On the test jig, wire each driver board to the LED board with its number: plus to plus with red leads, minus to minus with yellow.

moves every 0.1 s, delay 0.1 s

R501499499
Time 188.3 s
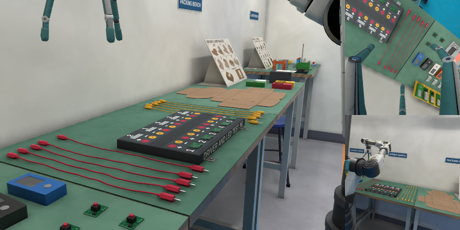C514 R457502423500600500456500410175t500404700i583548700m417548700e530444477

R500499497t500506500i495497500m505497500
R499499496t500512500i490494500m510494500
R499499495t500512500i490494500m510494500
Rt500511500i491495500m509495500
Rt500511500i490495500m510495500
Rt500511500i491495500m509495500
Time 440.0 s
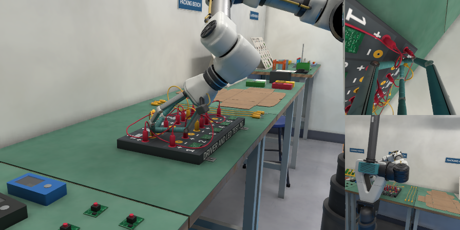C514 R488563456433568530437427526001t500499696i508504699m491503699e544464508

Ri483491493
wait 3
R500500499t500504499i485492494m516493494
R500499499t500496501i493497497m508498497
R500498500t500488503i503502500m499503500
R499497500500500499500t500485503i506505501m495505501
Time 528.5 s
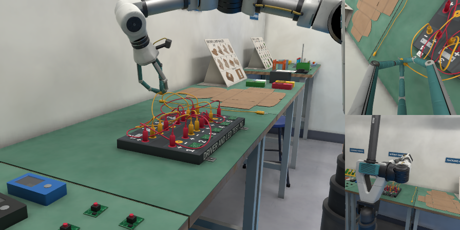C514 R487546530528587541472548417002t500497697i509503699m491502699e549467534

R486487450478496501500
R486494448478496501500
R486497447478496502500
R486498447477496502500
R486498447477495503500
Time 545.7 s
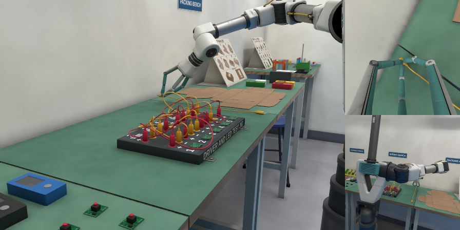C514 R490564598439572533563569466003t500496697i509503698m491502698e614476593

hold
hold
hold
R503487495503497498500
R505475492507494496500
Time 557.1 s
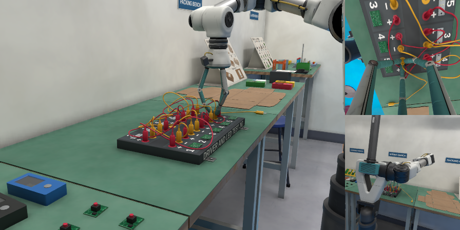C514 R535562507500600500459500591007t500491699i508506699m491505699e584463577

Rm518490492
Ri483489492
hold
R500497499
R500496499
hold
Rt500514495m517490493
Rt500516494i481488491m520489491
Rt500518493i478487490m522488490
Rt500520492i476485488m524486488
R501497499t500517493i479487490m522488490
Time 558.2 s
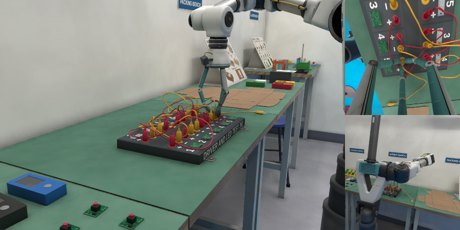C514 R535562507500600499459500591007t500491699i508505699m491505699e584463577

R501498499t500507497i490493495m511494495
Rt500495500i503501499m498502499
Rt500492500i507503500m494504500
R501492499t500491501i508504501m493505501
R501483499t500495501i506503501m493505501
R502471501500498498500i502501501e509487501
R505459505498496496500t500501500e517484505
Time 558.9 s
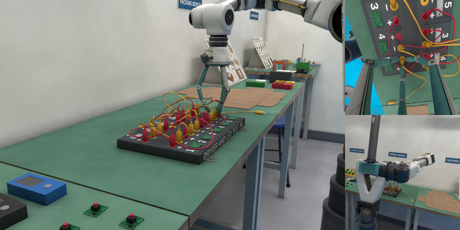C514 R535559507500600500459500591025t500481700i516509700m483510700e585461577

R512456514496493492500i499500500m501500500
R520461524493490489500m502499500
R527473534492487487500
R532483539491486486500m501499500
R534490541490486487500m501499500e537520523
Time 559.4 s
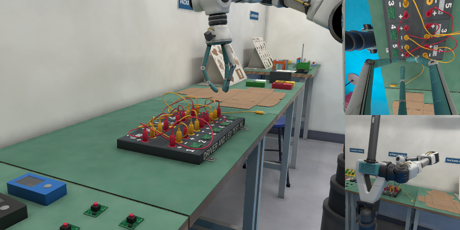C514 R543543517514599492447514584024t500482700i516509700m484510700e599461585

R535494541489487487500e536518519
R535496541489487487500
R535496541489487487500
R535497541488487487500
R535499541487487488500e528519511
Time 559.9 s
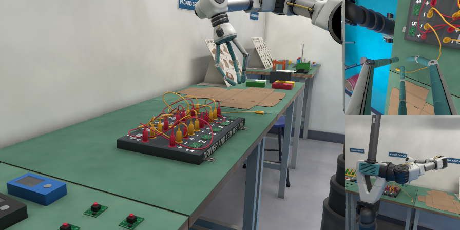C514 R561540535536591480437539567023t500482700i516509700m485509700e615470592

R534508539487487488500e524519509
R532520534487488489500e518520507
R526534526487489489500
R518544517487490490500
R512547507489492492500
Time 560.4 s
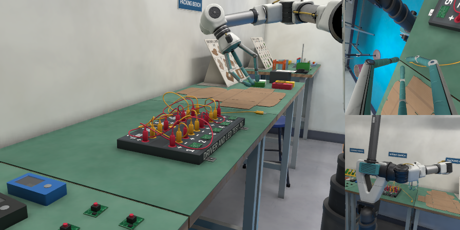C514 R576547550555578469435563544023t500482700i516509700m485509700e621480595

R507545501493495495500
R505537498e492513499
R503527497500499500500e497508500
R502516498e499504500
hold
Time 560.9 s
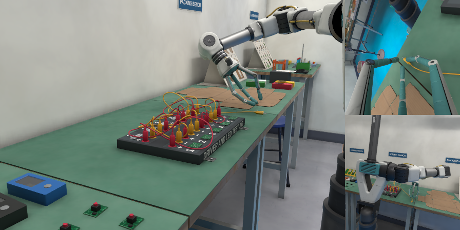C514 R579564551561571466437570534023t500482700i516509700m485509700e618486595

R500501499
hold
hold
hold
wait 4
R505505497
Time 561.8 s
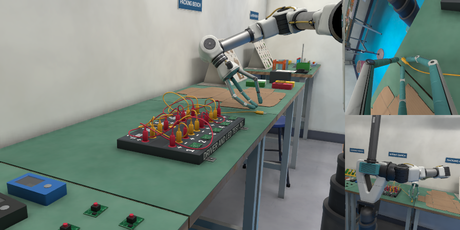C514 R579566551561572467437570534023t500482700i516509700m485509700e618486595

R509511496
R510515496
R507514497
R503510498
R501507499t500503500i497498500m502499500
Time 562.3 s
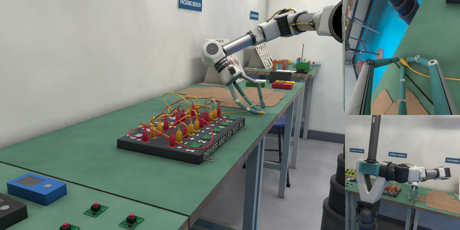C514 R582571550561572467437570534023t500482700i515508699m485508699e619489596

R500505499t500505500i496498500m504498500
R501505499t500505500i495499500m505499500
Rt500505500i495500501m505501501
Rt500505500i500504501m500504501
R502502498t500504498i496502499m504502499
R502501498t500507497i491499497m509499497
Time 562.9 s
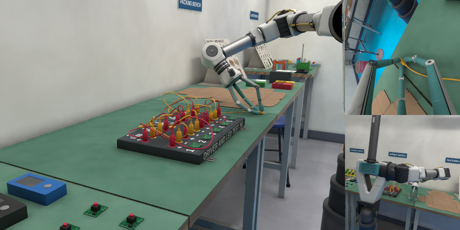C514 R582572550561572467437570534012t500488700i512503699m488503699e619489596

R502496498t500506497
R501489499
R501482499i491498497m509498497
R500478498t500504499i490497497m510497497
R500480498t500504499i490497497m510497497
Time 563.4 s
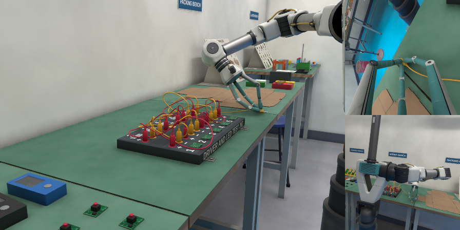C514 R582568550561572467437570534004t500494697i509502698m491503698e620488596

R500484499t500504499i489496496m511496496
R501491499t500504499i488496496m512496496
R501495499e500496500
hold
hold
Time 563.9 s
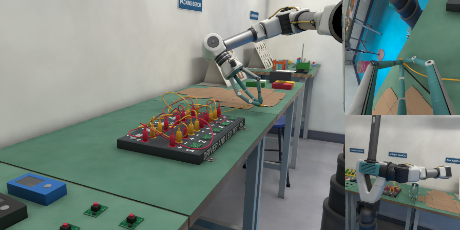C514 R582564550561572467437570534002t500496697i509502698m491503698e621486596

hold
R499486496499499504500
R497473492498497508500
R493460487496496514500
R491457482495495518500
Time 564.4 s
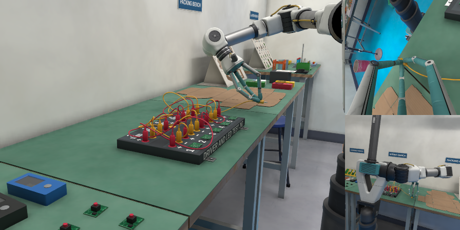C514 R581557548556576467430565531002t500496697i509502698m491503698e624483596

R486460476495494520500e519486501
R481466469495494521500
R477475464496494521500
R474484461496493521500
R474491460496493521500
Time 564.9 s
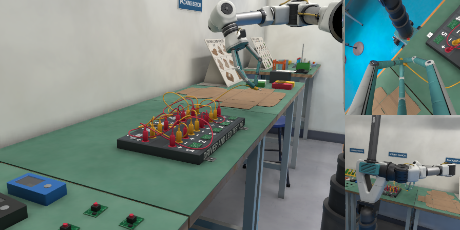C514 R569544533529589466409537518002t500496697i509502698m491503698e628478596

R473495459496493522500e496496499
R474497458497493522500
R474498458498493522500
R473498458499493522500
R473499459499493522500
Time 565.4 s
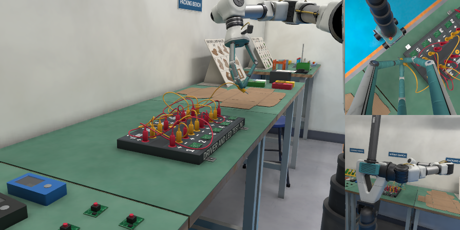C514 R556543517505594465401508507002t500496697i509502698m491503698e623476595

R473499459499493522500e487497497
R474499459500492522500
R472499459501492522500
R470499461501493522500
R468500464502493521500
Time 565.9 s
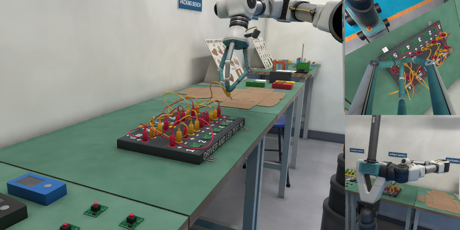C514 R541543499478591465403475495002t500496697i509502698m491503698e612474593

R465500468502493522500e477496492
R461500473503493522500
R458501478504494522500
R457502483504494522500
R456505487505494522500
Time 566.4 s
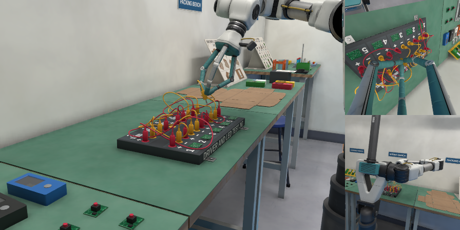C514 R521543488452581466418445484002t500496697i509502698m491503698e600472588

R459514490505494522500t500505498i487495495m513495495
R464523492505495520500
R476530494504497515500e486523496
R487532496503498510500
R496527497t500504499
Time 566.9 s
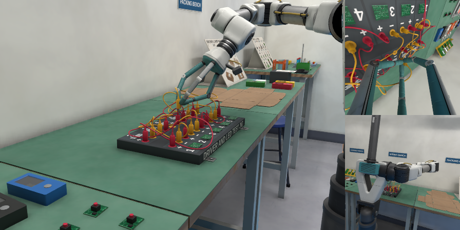C514 R505553486435568467437427474002t500497697i509502698m491502698e591481585

R500520499
R501510499
hold
hold
hold
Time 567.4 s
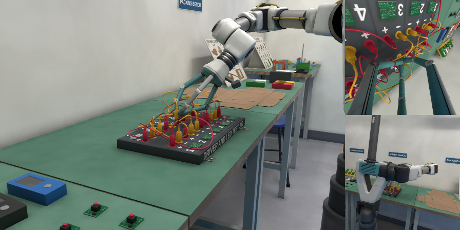C514 R505558485434568468438426473002t500497697i509502698m491502698e591485585

R497500497
R494501495501500501500
R492502494
R493502495
R496502497
R499503498
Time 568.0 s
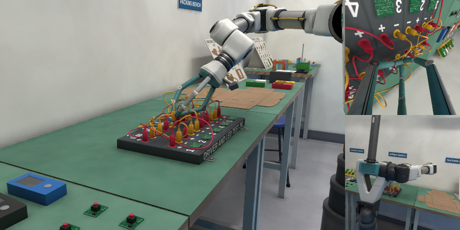C514 R502559484433567468439426473002t500497697i509502698m491502698e588486584

R500504498
R500504498
R500505499
R501505499
hold
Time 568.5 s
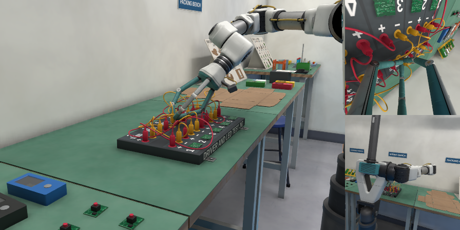C514 R502561484433567468439426473002t500497697i509503698m491503698e587487584

hold
hold
hold
hold
hold
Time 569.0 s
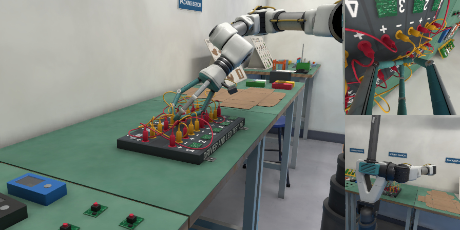C514 R502562484433567468439426473002t500497697i509503698m491503698e588488584

hold
R500501499t500506498i485494494m515494494
R500503499i483493494m516493494
R501504499t500507498m517493494
R501505499i483492493
hold
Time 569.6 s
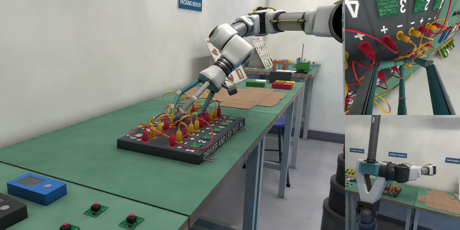C514 R502563484433567468439426473001t500499697i509504699m491504699e588488584

Rt500506498i482491493m518491493
hold
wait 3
R500500498t500505498i483491493m517491493
R499499498t500498500i490496496m510496496
R499498498t500489502i500502499m500501499
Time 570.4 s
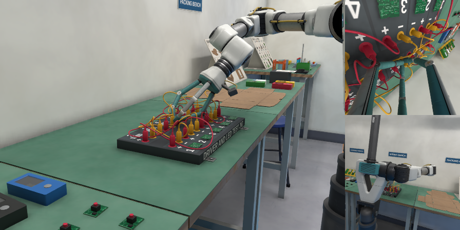C514 R502563484433567468439426473001t500498697i509503699m491504699e587489584

R499498498t500485503i505505501m495505501
R498497498502500495500i506506501m494506501
R496496497505500490500t500493501i506505501m494505501
R495495496508500486500t500496500i502501500m497502500
R495495496509500483500t500499500m500499500
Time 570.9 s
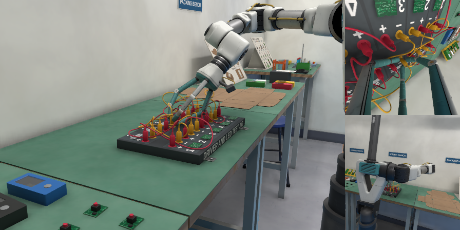C514 R501563484440575472432434469023t500482699i515509700m485509699e582482580

R495495496509500482500t500501500m501499500
R495495496509500482500t500502500
R495496496509500482500
R495496496509500482500e475487473
R494496496509500482500
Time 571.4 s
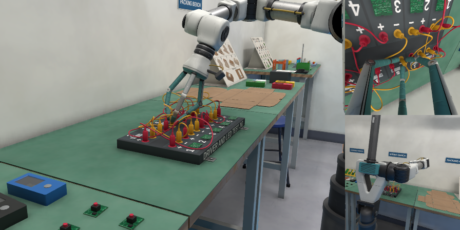C514 R500562484464592483416460462021t500483699i515509700m486508699e571473569

R494496495509500482500
R494497495509500482500
R495497495509500482500t500503500i498499500m502499500
R495497496508500483500t500505500i496497500m504498500
R496497496507500485500t500505500i496498500
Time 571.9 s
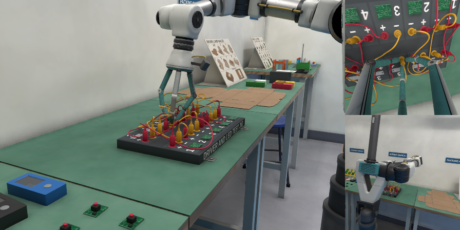C514 R499562483491600496409491459015t500486699i513507699m488507699e559471555

R497498497505500491500t500505500i496498500m504498500
Rt500505500i496498500m504498500
Rt500501500i496498500m500501500
Rt500507497i492496497m508495497
Rt500522491i474485487m526485487
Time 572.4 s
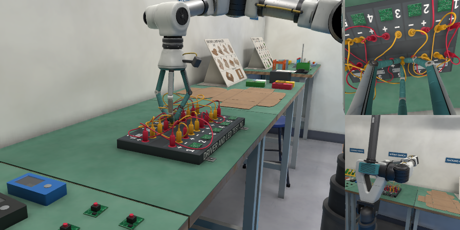C514 R499562483500600500409500459008t500490699i509505700m490506700e556471550

R501500500t500529487i466480481m535480481
R502501500
R502503500
R502505500
R502508500t500528488i465479480m535479480
R502510500t500531485i461477476m539476476
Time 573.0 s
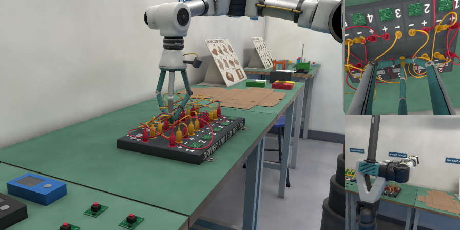C514 R499562483499600500409499459006t500492698i508506699m492506699e556472550

R503512501t500534483i457474473m543474473
R502512501t500536482i456473471m545473471
R502511501
R502511501
hold
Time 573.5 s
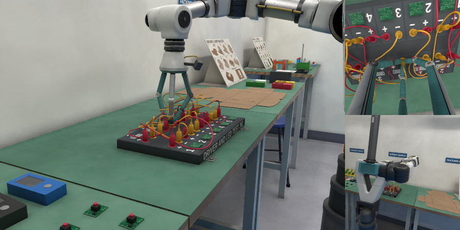C514 R500563483498600499409498459005t500493698i508506699m492506699e556473551

hold
R501506500t500531486i461476477m539476477
R500502499t500527488i465479481m535478481
R499499498t500525490i468480483m532480483
R499496498t500523490i470482484m530481484
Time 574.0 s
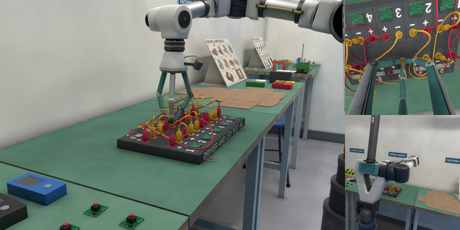C514 R500563483499600500409499459006t500492698i508505699m492506699e556473550

Rt500522491i472483486m528483486
Rt500522491i473484486m527484486
Rt500515495i481489492m519488492
Rt500517494i479488491m521487491
Rt500515495i482489492m518489492
Rt500515495i482490492
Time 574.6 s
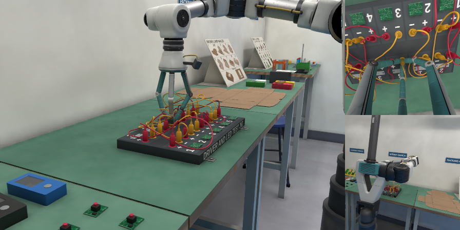C514 R499563483499600500409499459007t500491699i508505699m491505699e556472550

R500499499t500509496i488493494m512493494
Rt500499499i499499498m502499498
Rt500492500i506503500m494503500
R501496499t500492501i507504501m493504501
R501488499t500493501i507505501m493504501
R501479499t500498500i503502500m495503500e503488500
R501470498502500503500m496503500
